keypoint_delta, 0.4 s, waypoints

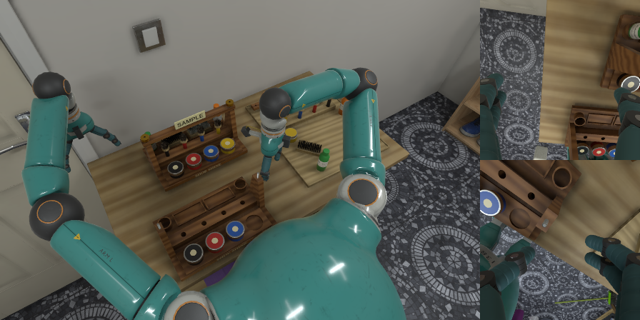R 79 727 545, 1 100 0, 33 -1 95, 59, tips 0 -39 145, 12 38 146, -12 38 146. L -428 700 571, 1 100 0, 82 0 58, 126, tips 0 75 145, 12 -74 147, -12 -74 147. Base. Camera 924, -1 79 61, 100 1 0

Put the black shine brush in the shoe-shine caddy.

R582554605497500496499499505t500500500i500500500m500500500 L500500500
